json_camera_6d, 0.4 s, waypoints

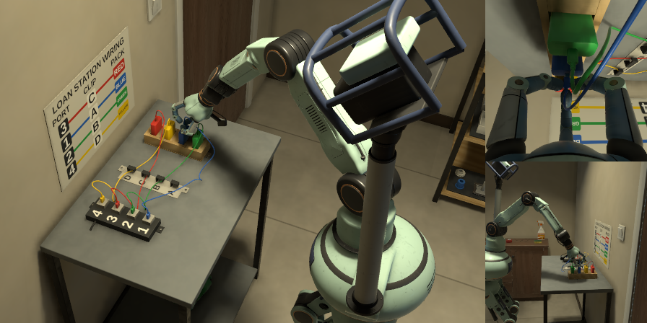R -194 -118 2001, -55 46 69, -66 27 -70, 10, tips 0 -13 132, 12 8 132, -10 6 131. Base. Camera 1435, 5 -71 -70
{"arm": {"position": [-0.194, -0.118, 2.001], "rotation": [0.515, 0.843, -0.152, -0.656, 0.274, -0.704], "gripper": 0.010, "thumb": [0.000, -0.013, 0.132], "index": [0.012, 0.008, 0.132], "middle": [-0.010, 0.006, 0.131]}, "base": [0.000, 0.000, 0.000]}

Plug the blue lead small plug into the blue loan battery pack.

{"arm": {"position": [-0.195, -0.117, 2.003], "rotation": [0.516, 0.843, -0.151, -0.655, 0.275, -0.704], "gripper": 0.007, "thumb": [0.000, -0.012, 0.131], "index": [0.009, 0.004, 0.130], "middle": [-0.010, 0.006, 0.131]}, "base": [0.000, 0.000, 0.000]}
